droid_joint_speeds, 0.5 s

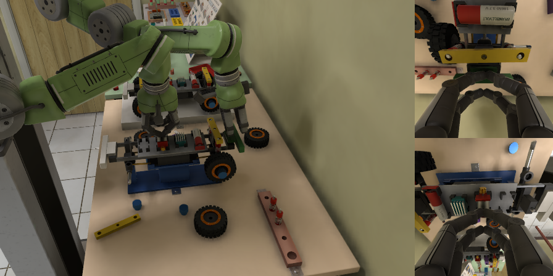R joints -19 -61 70 96 59 -122 -115, 286 -51 169, 1 30 -95, -100 0 -1, 0, tips 19 -6 147, 18 5 145, -18 5 147, -18 -7 146. L joints -36 -8 69 38 30 -109 -19, 483 -66 149, 17 -1 -98, 0 100 -1, 0, tips 19 10 143, 18 -3 142, -18 -6 143, -18 6 143. Torso joints 820. Base. Camera 281 -809 670, 14 80 -58, 99 -17 0

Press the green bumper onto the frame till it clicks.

[0.00, 0.01, 0.01, -0.01, 0.01, -0.01, 0.00, 1.00, 0.000, 0.000, 0.000, 0.000, 0.000, 0.000, 0.000, 0.000, 0.000, 0.000, 0.000, 0.000, 0.00, 0.02, -0.04, -0.01, -0.02, 0.04, -0.02, 0.79, -0.002, 0.013, 0.006, 0.000, -0.011, 0.004, 0.000, 0.000, 0.000, 0.000, 0.000, 0.000, -0.001, 0.000, 0.000, 0.000]
